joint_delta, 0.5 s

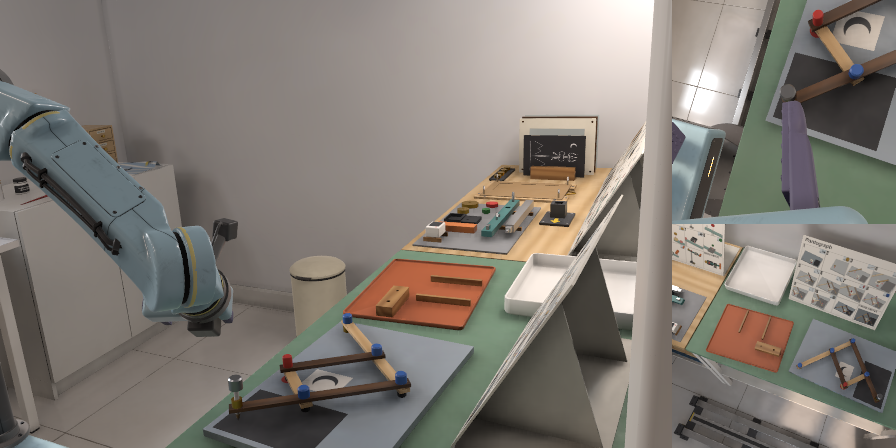R joints -57 17 -47 119 34 95 19, 377 255 208, -30 71 -64, 92 38 0, 72. Torso joints 417. Base. Camera 888 -374 559, -45 85 -28, 89 45 -7

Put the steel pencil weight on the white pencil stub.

R502495500495492506504500 B500500500
